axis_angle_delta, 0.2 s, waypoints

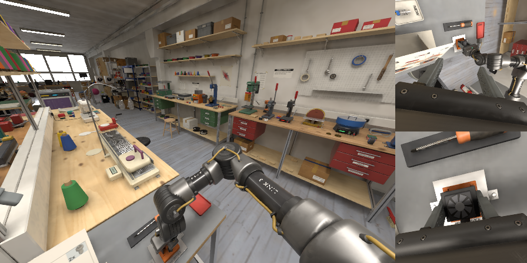R 476 -25 46, 32 13 -94, 39 -92 1, 55. L 430 264 431, 20 -55 -81, 0 -83 56, 70. Base. Camera 137 -34 672, 85 -33 -40, -36 -93 0

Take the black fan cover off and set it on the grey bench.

right position: 0.0 0.0 2.0; rotation: 0.15 0.10 0.98 0.5; gripper: 4.6
left position: 0.1 0.0 0.0
base: 0.1 0.0 0.0
